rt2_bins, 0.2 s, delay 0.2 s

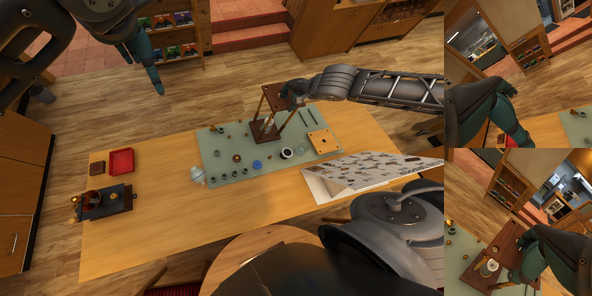R 416 -461 317, -2 -8 -100, 95 -30 0, 43, tips 16 17 124, 23 75 125, 6 75 125, -10 43 56. L 531 -39 564, 0 0 -100, -100 0 0, 96, tips 15 12 123, 21 -106 124, 4 -106 125, -13 -107 122. Head -31 67. Camera 210 -30 797, 33 -20 -92, -52 -86 0

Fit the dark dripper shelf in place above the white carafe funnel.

0 128 128 124 128 127 129 179 128 128 128 128 128 128 128 128 128 128 128 128 128 128 128 128 128 128 0 128 128 128 128 128 128 128 128 128 128 128 128 128 128
